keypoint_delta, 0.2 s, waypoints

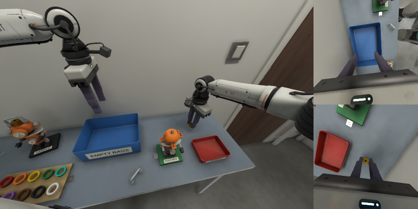R 200 473 389, 1 100 1, -46 0 89, 25. L -232 272 327, 0 100 0, 19 0 -98, 67. Base. Head 13 40. Camera 529, 0 64 77, 100 0 0

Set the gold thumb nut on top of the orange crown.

R474460478501500515499500482 L500500500 B500500500
